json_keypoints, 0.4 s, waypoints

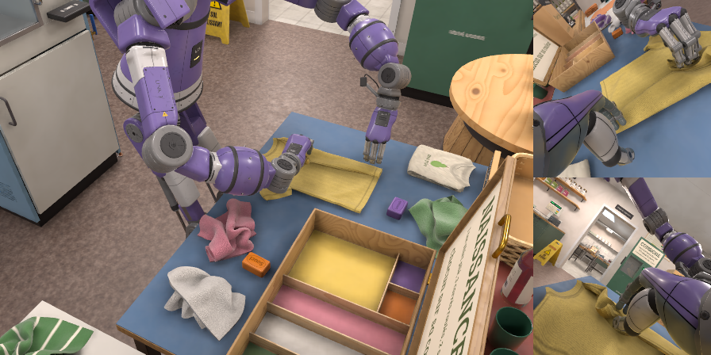R 367 4 829, -5 62 -79, -6 78 62, 12, tips 15 33 124, 21 60 125, 4 61 125, -12 61 122. L 557 95 845, -1 17 -98, -9 98 18, 41, tips 14 -19 124, 21 -75 125, 4 -75 125, -13 -76 122. Base. Camera 765 -1006 1699, -33 67 -66, 89 45 0
{"right": {"points": [373.4, -69.9, 922.8, 368.5, -8.5, 818.6, 366.4, 16.8, 838.6], "thumb": [15.0, 33.1, 124.1], "index": [20.6, 60.2, 125.0], "middle": [4.0, 60.6, 125.3], "ring": [-12.4, 60.5, 122.0]}, "left": {"points": [558.3, 74.3, 963.4, 554.0, 125.3, 850.6, 559.4, 65.3, 839.9], "thumb": [14.4, -19.1, 124.0], "index": [21.3, -75.2, 125.2], "middle": [3.6, -75.4, 125.0], "ring": [-12.5, -75.9, 121.7]}, "base": [0.0, 0.0, 0.000]}

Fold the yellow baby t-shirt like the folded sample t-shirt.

{"right": {"points": [373.6, -71.9, 925.6, 369.0, -15.0, 818.1, 366.4, 17.4, 843.2], "thumb": [15.1, 28.3, 124.0], "index": [20.6, 65.4, 125.0], "middle": [4.0, 65.3, 125.3], "ring": [-12.5, 66.3, 122.0]}, "left": {"points": [558.3, 74.3, 963.4, 554.0, 125.4, 850.7, 559.4, 65.2, 839.9], "thumb": [14.6, -19.5, 124.0], "index": [21.3, -74.5, 125.2], "middle": [3.6, -74.8, 125.1], "ring": [-12.5, -75.1, 121.7]}}
